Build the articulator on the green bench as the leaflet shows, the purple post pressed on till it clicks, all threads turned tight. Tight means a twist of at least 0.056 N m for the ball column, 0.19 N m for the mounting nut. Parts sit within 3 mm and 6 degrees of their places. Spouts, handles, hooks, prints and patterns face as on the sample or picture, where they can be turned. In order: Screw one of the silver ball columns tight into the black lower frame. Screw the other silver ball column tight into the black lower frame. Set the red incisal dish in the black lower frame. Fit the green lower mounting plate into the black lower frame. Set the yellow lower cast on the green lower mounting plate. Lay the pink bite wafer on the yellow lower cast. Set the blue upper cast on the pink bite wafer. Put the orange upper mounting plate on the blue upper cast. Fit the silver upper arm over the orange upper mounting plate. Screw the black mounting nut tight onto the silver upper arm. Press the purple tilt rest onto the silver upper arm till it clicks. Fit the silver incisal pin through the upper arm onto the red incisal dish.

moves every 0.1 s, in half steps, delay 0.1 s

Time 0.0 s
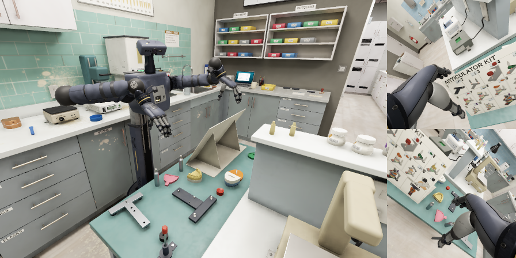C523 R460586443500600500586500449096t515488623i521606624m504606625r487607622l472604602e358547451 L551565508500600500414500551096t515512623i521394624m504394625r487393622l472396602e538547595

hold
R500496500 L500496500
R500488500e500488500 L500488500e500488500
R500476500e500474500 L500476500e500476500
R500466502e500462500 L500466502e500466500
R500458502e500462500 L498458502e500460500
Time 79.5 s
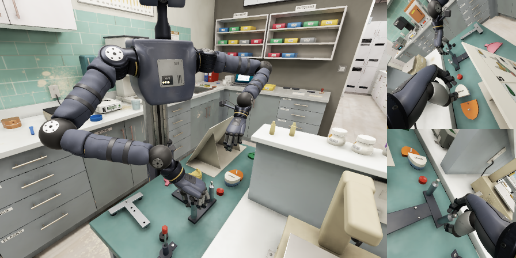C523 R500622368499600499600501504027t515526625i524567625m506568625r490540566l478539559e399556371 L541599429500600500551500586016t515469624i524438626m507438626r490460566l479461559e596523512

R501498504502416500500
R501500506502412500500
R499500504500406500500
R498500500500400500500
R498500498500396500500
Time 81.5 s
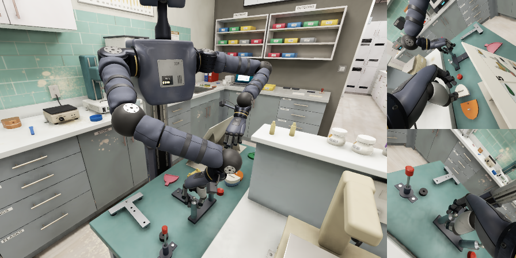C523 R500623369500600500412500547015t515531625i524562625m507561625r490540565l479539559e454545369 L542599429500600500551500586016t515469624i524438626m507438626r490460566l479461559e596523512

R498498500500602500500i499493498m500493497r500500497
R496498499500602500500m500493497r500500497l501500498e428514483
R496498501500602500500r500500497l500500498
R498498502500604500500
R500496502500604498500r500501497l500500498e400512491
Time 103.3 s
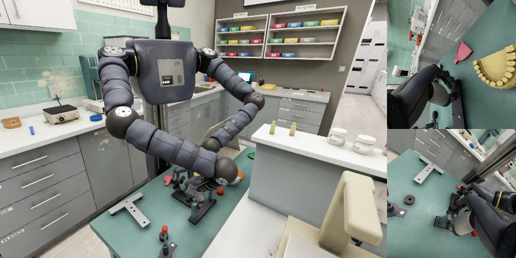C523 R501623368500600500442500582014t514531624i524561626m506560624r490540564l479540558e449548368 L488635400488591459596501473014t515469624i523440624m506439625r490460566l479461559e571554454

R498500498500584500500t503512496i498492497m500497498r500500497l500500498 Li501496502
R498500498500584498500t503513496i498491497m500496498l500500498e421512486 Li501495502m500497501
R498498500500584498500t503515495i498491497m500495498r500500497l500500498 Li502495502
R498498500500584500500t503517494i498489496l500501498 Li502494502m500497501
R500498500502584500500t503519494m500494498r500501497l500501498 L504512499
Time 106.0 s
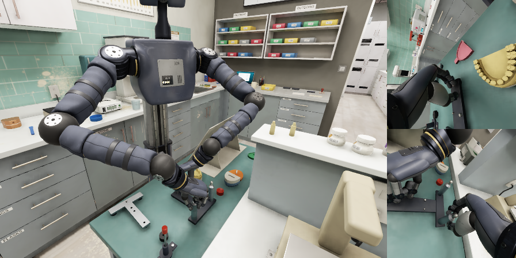C523 R500623368500600500592500539012t510533623i524559625m506560624r490543556l478542551e405552367 L488634400488590459596501473016t515469624i524437625m506438625r490460566l479461559e571554454

Rt515519493i497489496
hold
Rt513518494m500494497 Li502493502
Rt507509498i499495499m500497499
Rt500499500i501500500m500500501
Rt500498500i500502500m500501500
Rt501498500i500503500m500503500
Rt501497500i500504500m500504500 L504514501
Rt503495500i500506500m500506500r500498502l500499501 Li501494502
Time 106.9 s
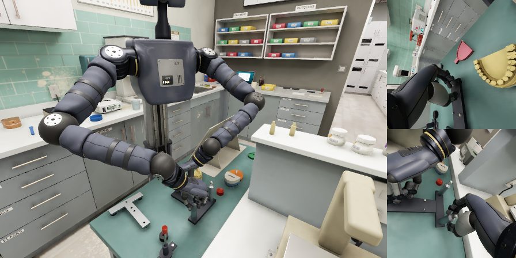C523 R500623368500600500592500538017t509530623i524562625m506562625r490543556l478542551e405552367 L488634400488590459596501473016t515469624i524437626m506438625r490460566l479461559e571554454

Rt504496501r500499504l500499503
Rt504498501m500503500r500497505l500499503
Rr500499506l501499506
Rt502500500i499501500m500501501
Rr500501503l501499504
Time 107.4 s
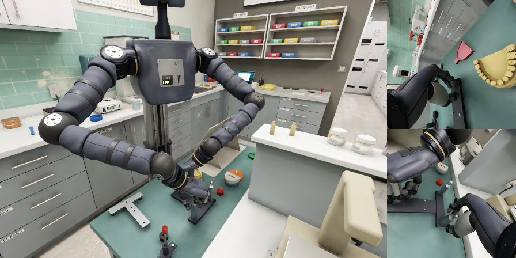C523 R500623368500600500593500538027t513525624i524568625m506568625r490540562l478540555e405552367 L488634400488590459596501473016t515469624i523437626m506438625r490460566l479461559e571554454

Rr500500502l500500502 Li502494501
Rr500500502l500500501
hold
L504504501i502495501
L506490501
L510472500i502496501
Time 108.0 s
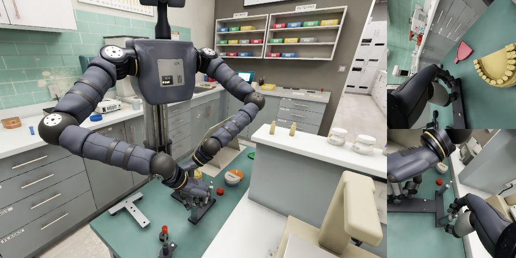C523 R500623368500600500593500538028t515525624i523568625m506568626r490540566l479539559e405552367 L488634400488591459596500473017t515469624i524435626m506438625r490460566l479461559e571554454

L517456497t500501500i500501500m500499500
L531442496500498500500t500509500i499495499m500491500e531458506
L548428496502496500500t500518500i498487499m500483500
R500494500 L560418496504494499500t500524500i499479499m500477500
R500482500e497488493 L566414499506492499500t500519500m500482500
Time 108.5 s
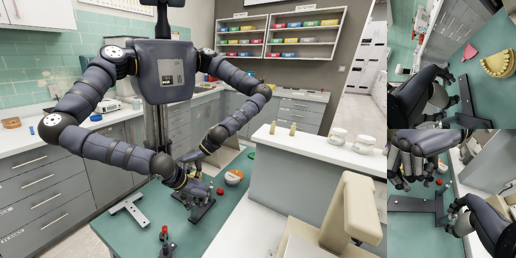C523 R500623368500600500593500538028t515525624i523568625m506568626r490540566l479539559e405552367 L496619399489591460597500475042t515481625i524424626m506425626r490460566l479461559e578545456

R500470500e496482491 L569412504509488498500i500491500
R500462502e494482491 L570414508511482498500i500497500
R500458502e493482493 L572420517515474499500
R500456500e493482493 L574428528519466498500
R507456504e498482491 L580442539523460499500
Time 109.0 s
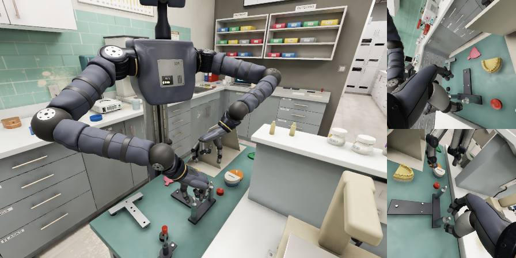C523 R500614368500600500593500538028t515525624i523568625m506568626r490540566l479539559e403547365 L516596402497595468600501492070t515496625i524411626m506411626r490460566l479461559e590529467

R516456513502504500500t500499500i500501500m500501500 L584462550524456501500
R533456527500506500500t500494500i500505500m500505500 L586484557524458503500e524470591
R556458546500506500500 L587506563522462504500e517482595
R570468566500508500500 L585524565517468506500e508494589
R571486580500508500500 L580538566515474505500
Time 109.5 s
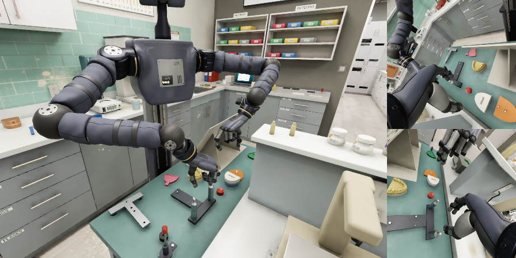C523 R509602375500600500594500534038t514520624i523573625m506573626r490540566l479539559e407544363 L539591417503599489595500530070t515496624i524411626m506411626r490460566l479461559e597519490

R568504588500508500500 L578540567511478504500
R561522590500508500500 L577536571509482504500
R548546582500508500500 L574526575508486502500
R537574567500506498500 L572516576506490501500
R526588544500504498500 L563506568504494501500
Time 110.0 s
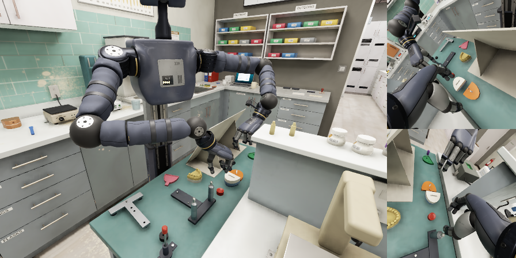C523 R526608397499600500596501527039t514520624i523573625m506573626r490540566l479539559e426553366 L560600437501600498589500546070t515496625i524411626m506411626r490460566l479461559e596520514

R513590525 L552500556504496501500
R506578511500502500500 L535498538
R501564504 L520498522
R500548500 L508498510
R500534500 L504500503
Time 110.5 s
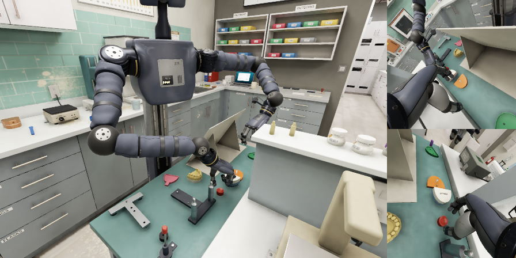C523 R529629403499600500597501525039t514520624i523573625m506573626r490540566l479539559e431564374 L571600448500600500587500549070t515496625i524411626m506411626r490460566l479461559e593517527

R500520500 L502500500
R500508500
hold
R500500500
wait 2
R498512500
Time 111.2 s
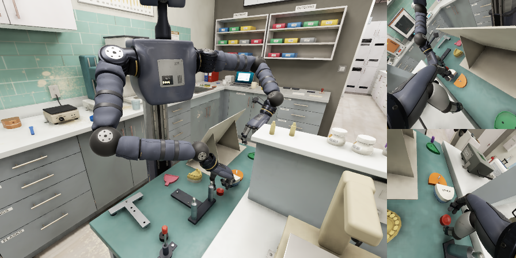C523 R529633403500600500597500525039t514520624i523573625m506573626r490540566l479539559e431566376 L571600448500600500587500549070t515496625i524411626m506411626r490460566l479461559e593517528

R496526497498502498500
R498530500
R498524500500500500500
R500514500
Re503496496
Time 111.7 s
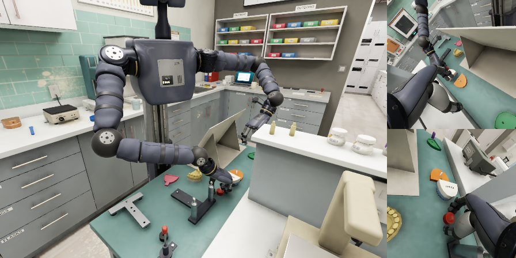C523 R529639402500600500597500525039t514520624i523573625m506573626r490540566l479539559e431568378 L571599448500600500587500549070t515496625i524411626m506411626r490460566l479461559e593517528

hold
Rt501505500i500496500m500496500
Ri500495500m500495500
Ri500495500m500495500
Rt500505500i500495500m500495500
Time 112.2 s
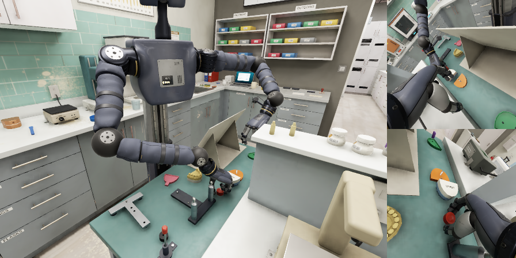C523 R529639402500600500597500525033t515521624i523569625m506569625r490540566l479539559e432567377 L571599448500600500587500549070t515496625i524411626m506411626r490460566l479461559e593517528

Ri500495500m500495500 L500500500
Rt500505500i500495500m500495500
Rt501500500i500495500m500497500
Rt501506499i500498499m500498499
Rt501512498i499497499m500496498r500500497l500500498
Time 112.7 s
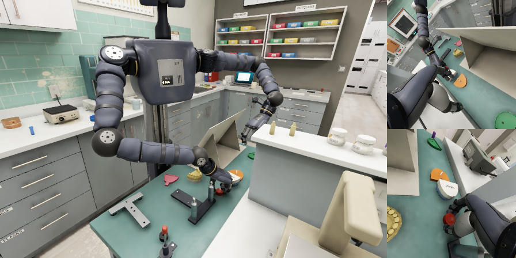C523 R529639402500600500597500525027t515522625i524564626m506564626r490540566l479539559e432567377 L571600448500600500587500549070t515496625i524411626m506411626r490460566l479461559e593517528

Rt501517496i499495498m500495497
Rr500500497l501500497
Rt501516496i499493498m500493498r500500497
R500502500r500500497l501501498
Rr500500497l500500498
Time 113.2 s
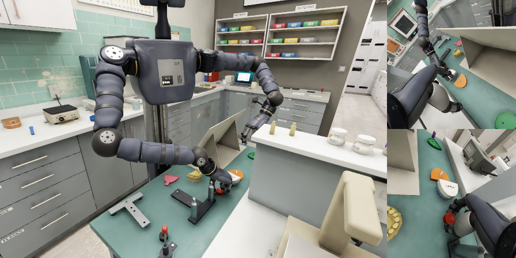C523 R529639402500600500597500525025t515525624i524564625m506564625r490540562l479539556e432567377 L571599448500600500587500549070t515496625i524411626m506411626r490460566l479461559e593517528

Rr500500497l500500498
R500500500
R500486500r500501497l500501498
R498466500
R496442499
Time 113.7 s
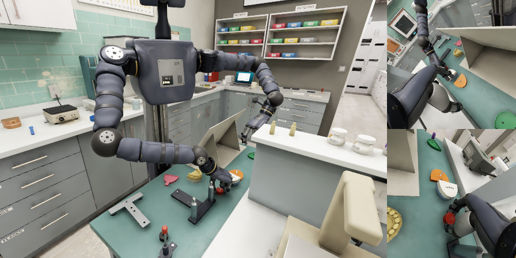C523 R529637402500600500597500525025t515525624i524564625m506564626r490541558l479540553e431567377 L571600448500600500587500549070t515496625i524411626m506411626r490460566l479461559e593517528

R494426501m500492497r499501499l500501499
R481412502
R464408505
R436434511
R414466513
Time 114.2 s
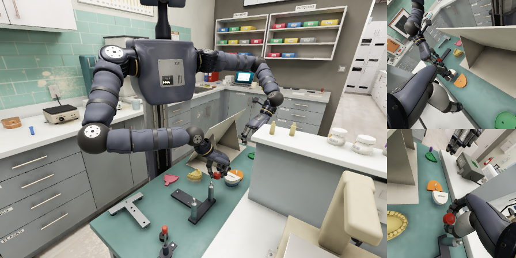C523 R523615403501600499597499525025t515525624i524564625m506564626r490542556l478542552e426561371 L571600448500600500587500549070t515496625i524411626m506411626r490460566l479461559e593517528

R398496509e407482493
R394510500
R397520487
R401526477
R415538474
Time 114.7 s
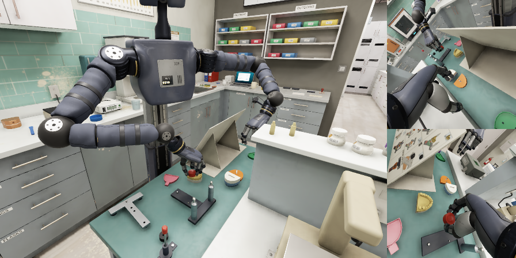C523 R496616403501600499597499524025t515525624i524564625m506564626r490542556l478542552e401555370 L571599448500600500587500549070t515496625i524411626m506411626r490460566l479461559e593517528

R433548476
R458552485
R479550492
R493542496
R500530500
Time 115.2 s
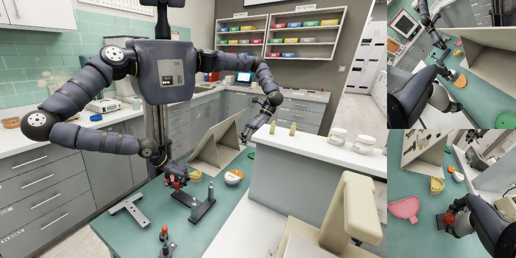C523 R483628399500600500597500525025t515525624i524564625m506564626r490542556l478542552e387552374 L571599448500600500587500549070t515496625i524411626m506411626r490460566l479461559e593517528

R502516502
R500506500
hold
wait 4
R502502500
R502506500498500500500
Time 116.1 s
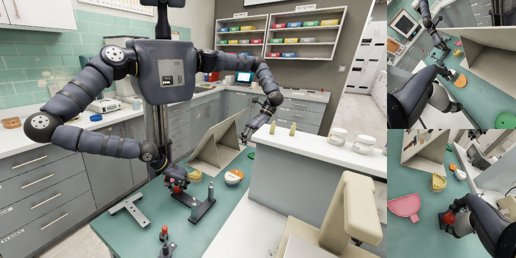C523 R483632399500600500597500525025t515525624i524564625m506564626r490542556l478542552e388554375 L571600448500600500587500549070t515496625i524411626m506411626r490460566l479461559e593517528

R502510500
R500512500498500498500
R500514500
R498512500t502511498i499494499m500494498r500501499
R500508500t501504499i500498499m500498499r500501500
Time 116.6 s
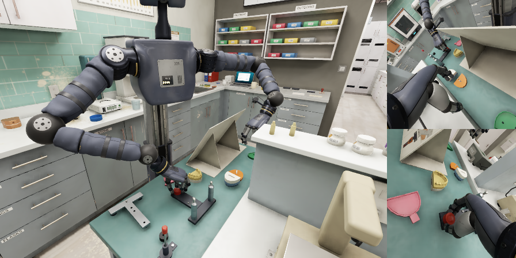C523 R483635399501600499597499525025t515525624i524564625m506564626r490542556l478542552e388555375 L571600448500600500587500549070t515496625i524411626m506411626r490460566l479461559e593517528

Rt500499500i500501500m500501500r500499500
Rt499498500i500502500m500502500r500499500
Rt500497500i500503500m500503500
Rt500496500i500504500m500504500
Rt500495500i500506500m500507500r500499502l500499501
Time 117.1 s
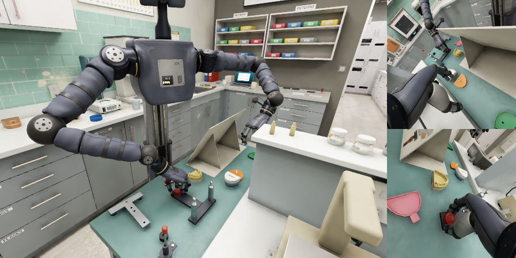C523 R483635399501600499597499525030t515522624i524567625m506567626r490541556l478542551e389556376 L571600448500600500587500549070t515496625i524411626m506411626r490460566l479461559e593517528

Rt500495500r500499506l501498505
Rr500499505l500499504
hold
Rm500501500r500500502l500500502
Rt501499501r500500502
Rt500503501r500500502
Rt500504500r500500502l500500502
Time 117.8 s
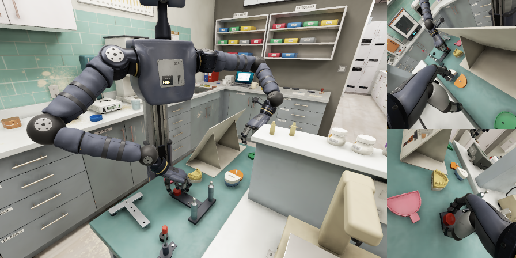C523 R483635399501600499597499525041t515517625i524572625m506573625r490540563l478540557e389556376 L571600448500600500587500549070t515496625i524411626m506411626r490460566l479461559e593517528

Rm500499500r500500503l501499502
R500498500t500507498i500496499m500496499r500500501 L502502502
R500486500t501509498i500495499m500495499r500500497l501500497 L508516512500508500500
R500470500t500501500i500501500m500501500r500500501l500500501 L518534520498520502500
R499462496500498500500l500500501 L534562523497540504500e513516458
R497460485500494500500t500493501i500507501m500506501r500500502 L545584528499558506500e518528432
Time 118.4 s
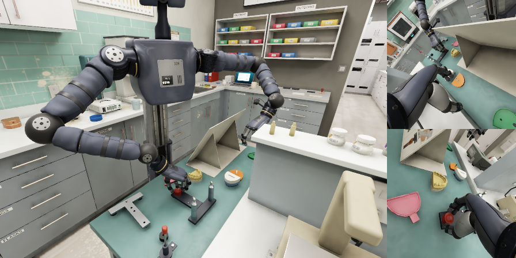C523 R483632399501600499597499525030t515525623i524569625m506570625r490540564l479539558e388554375 L573603451500600500591501543070t515496625i524411626m506411626r490460566l479461559e593518527

R490458461502492502500t500487500i500513500m500513500 L548586545499562506500e512534441
R484456438502492502500t500487500i500513500m500513500 L545576569499558506500e506528462
R478452420500492500500 L538560581499546504500e501518486
R471450412500492500500i500503500m500503500 L531546586500536502500e498512502
R469450406500492500500 L522540572500526500500e497514504
